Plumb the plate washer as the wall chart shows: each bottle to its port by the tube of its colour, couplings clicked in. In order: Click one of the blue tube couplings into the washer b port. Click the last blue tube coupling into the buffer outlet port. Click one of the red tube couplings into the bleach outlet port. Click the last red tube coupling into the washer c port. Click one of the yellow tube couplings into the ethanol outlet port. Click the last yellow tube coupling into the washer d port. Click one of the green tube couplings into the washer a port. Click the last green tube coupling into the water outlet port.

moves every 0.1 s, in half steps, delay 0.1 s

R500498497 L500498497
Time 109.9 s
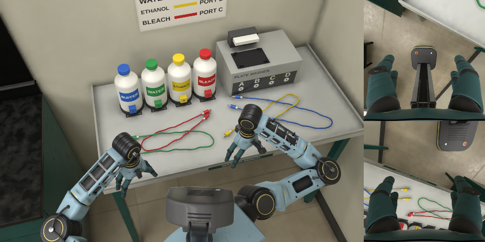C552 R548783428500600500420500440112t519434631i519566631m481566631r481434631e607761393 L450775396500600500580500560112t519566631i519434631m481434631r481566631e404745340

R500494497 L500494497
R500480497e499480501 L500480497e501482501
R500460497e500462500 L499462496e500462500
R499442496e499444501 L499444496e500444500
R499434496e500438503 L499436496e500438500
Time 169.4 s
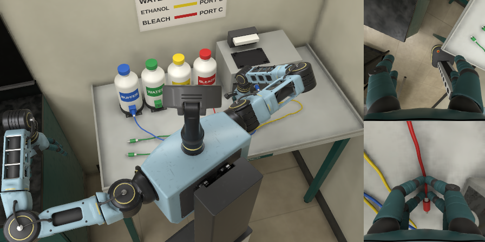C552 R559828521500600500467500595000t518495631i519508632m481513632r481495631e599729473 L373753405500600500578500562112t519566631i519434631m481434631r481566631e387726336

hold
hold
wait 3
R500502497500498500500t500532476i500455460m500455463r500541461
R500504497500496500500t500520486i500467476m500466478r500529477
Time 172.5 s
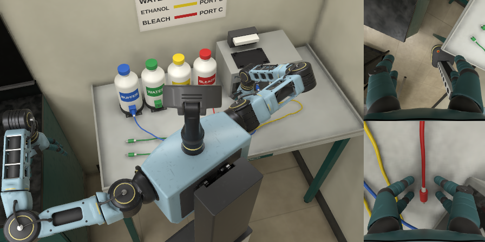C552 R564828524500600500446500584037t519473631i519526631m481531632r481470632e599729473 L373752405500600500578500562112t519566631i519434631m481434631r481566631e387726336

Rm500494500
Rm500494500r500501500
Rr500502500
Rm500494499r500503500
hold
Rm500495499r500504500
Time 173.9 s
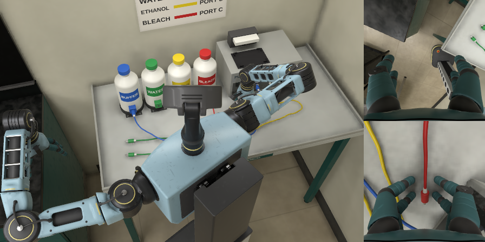C552 R564828524501600499445501584035t519475631i519526631m481525631r481474631e599729473 L373752405500600500578500562112t519566631i519434631m481434631r481566631e387726336

Rm500502500
hold
Rm500503500
R500504500
R500496500t500499499r500504499
R501482499
R506458497501494501500t500499500
R516434493501488501500t500500501m500499500r500498500
R530416487503474500500
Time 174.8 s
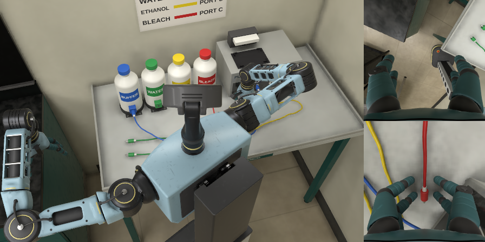C552 R564824524500600500444500583036t519474631i519526631m481527631r481478630e601726470 L373752406500600500578500562112t519566631i519434631m481434631r481566631e387726336

R545408486501460499500t500501500
R565410485501444499500
R581418490501430499500e524462436
R592438495501420499500r500499500
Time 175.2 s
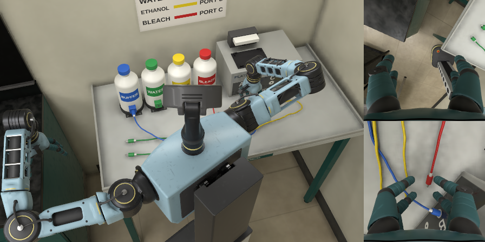C552 R571812522500600501429500571035t519475631i519525631m481526631r481476631e604720463 L373752405500600500578500562112t519566631i519434631m481434631r481566631e387726336

R598464501501416499500
R598500509501414499500
R595526521501416499500
R589546535504420499500
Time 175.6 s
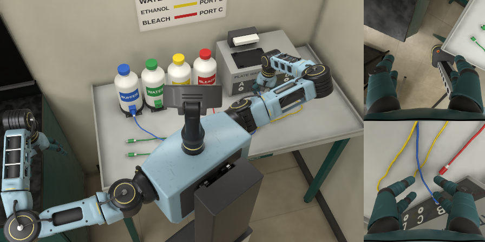C552 R586804522500600502405499532035t519475631i519525631m481526631r481475631e607716455 L373752405500600500578500562112t519566631i519434631m481434631r481566631e387726336

R581556546504426499500
R570556552504438499500
R555554552503452497500
R537542542503470497500
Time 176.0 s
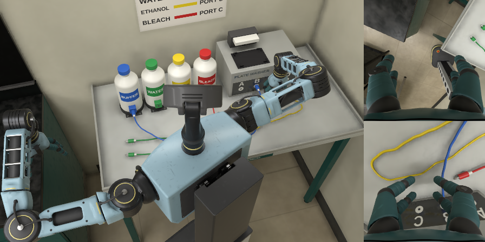C552 R601814530498600503401498486035t519475631i519525631m481526631r481475631e605723462 L373752405500600500578500562112t519566631i519434631m481434631r481566631e387726336

R523530531503484497500
R511516517
R506508508501498499500
hold
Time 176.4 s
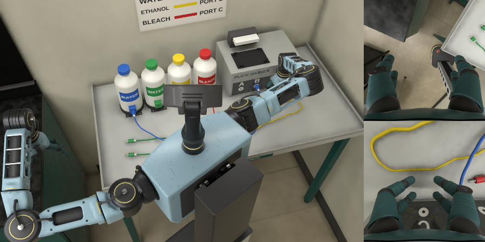C552 R604818535498600503403499476035t519475631i519525631m481526631r481475631e603726466 L373752405500600500578500562112t519566631i519434631m481434631r481566631e387726336

hold
hold
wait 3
R499498496
hold
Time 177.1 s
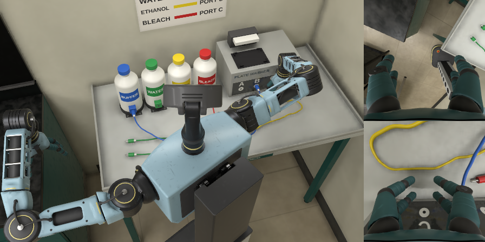C552 R605819536499600503403500476035t519475631i519525631m481526631r481475631e603727467 L373752405500600500578500562112t519566631i519434631m481434631r481566631e387726336

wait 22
Rt500501500i500499500m500499500
R501492499t500502499i500496499m500496499r500503499
R500482497t500508498i500487497m500487497r500512497
R496468493500506500500t500503499i500496499m500496499r500504499
